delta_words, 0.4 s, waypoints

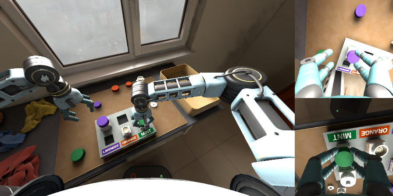R -24 484 231, 0 100 0, -95 0 -30, 23, tips 19 -19 131, 19 21 130, -19 21 130, -19 -21 130. L -296 390 234, 0 100 0, 73 -1 68, 51, tips 19 34 131, 19 -34 131, -19 -34 131, -19 34 131. Base. Head 0 51. Camera 582, 0 78 63, 100 0 0

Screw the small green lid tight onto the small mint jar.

R right 0 ccw 39 open 16t500491500i500508500m500508500r500492500 L right 0 cw 1 close 1t501501499i500500499m500500500r500500500 B500500500
